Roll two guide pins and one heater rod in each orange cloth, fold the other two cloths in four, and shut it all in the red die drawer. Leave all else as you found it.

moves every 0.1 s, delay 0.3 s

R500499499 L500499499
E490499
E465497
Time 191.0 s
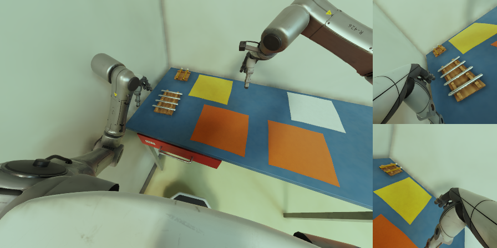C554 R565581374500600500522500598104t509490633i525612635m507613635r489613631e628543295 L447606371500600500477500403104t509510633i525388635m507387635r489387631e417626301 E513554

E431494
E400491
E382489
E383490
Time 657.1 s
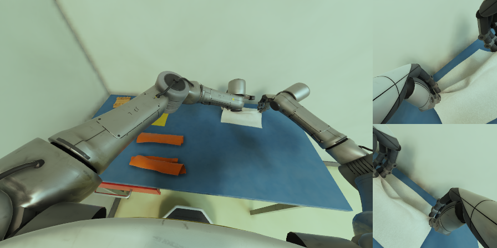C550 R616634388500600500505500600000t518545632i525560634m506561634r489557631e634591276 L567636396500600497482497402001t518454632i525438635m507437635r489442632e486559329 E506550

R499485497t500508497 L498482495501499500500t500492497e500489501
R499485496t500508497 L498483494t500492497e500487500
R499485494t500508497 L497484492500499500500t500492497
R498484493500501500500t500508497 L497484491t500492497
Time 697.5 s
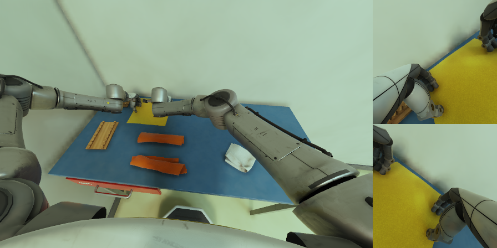C550 R466647401500600500510500599042t514522634i525580635m507581635r489581632e531569321 L416647407501600501490501401043t514479634i525420635m507420635r488419632e378551314 E506550

R502502501t501514497i499492499m500496499r500497500 L501502501t501487497m500504499r500503500
R502501501t500511498i499493499m500496500r500497500 L501501501t500491498i500506499m500503500r500502500
R502501500t500506499m500497500r500497500 L501501500t499495499i500505499m500503500r500503500
R502501499t499505499i500496499m500497500r500496500 L501501500t499496499m500503500r500503500
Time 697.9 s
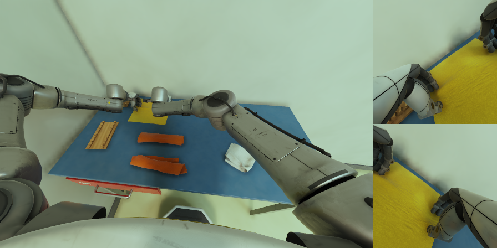C550 R466647402500600500510500600026t516533632i524574634m507577634r489576632e530570321 L417647408501600501490501401024t516466632i525427634m507424634r488425632e379551314 E506550

R502501499t499504499i500497499m500496500r500496500 L501500501t499497500i499503500r500503500
R502500500t499503500i500497500 L501500501t499497500i499503500m500502500r500503500
R502500500t499502500i500498500r500498500 Lt499497500i500503500m500502500
Rt499502500i500498500m500498501r500498500 L501500499t499497500i500503500m500502501r500503500
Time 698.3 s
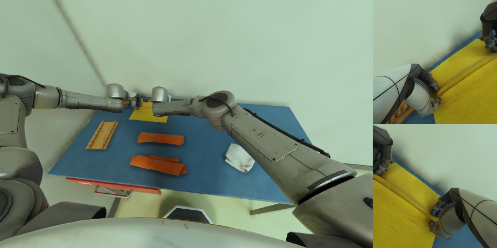C550 R466647403500600501510499599016t517539631i524569634m507574633r489572632e530570320 L417648409501600501490501401016t517461631i525431634m507428634r488428632e379551315 E506550

Rt499503500i500498500m500498501r500497500 Lt499496500i500503500m500502501r500503500
Rt499501500i500499500m500499501 Lt499498500
Rt499498501i500500501r500497500 Lt499501500i500501500m500501500r500503500
Rt499496501 Lt499503501m500501501r500503500
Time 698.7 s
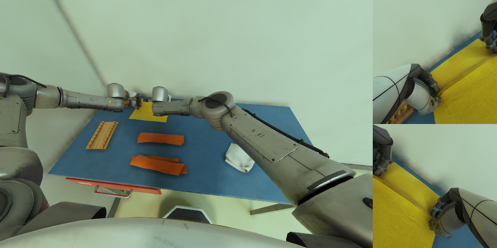C550 R466647403500600501510499599010t517542631i524566633m507569633r489569632e529570320 L417648409501600501490501401010t517459631i524434634m507431634r488432632e380551315 E506550

R501500498t499496501 L500500499t499504502i500499501
R501500499t499497501m500500501r500499500 Lt499504502m500500501r500500499
R502501499t499500501 L501501500t499506502i501497501r500497500
R502501500t500505499i500498499m500499500 L501501501t499502501i501498501r500499500
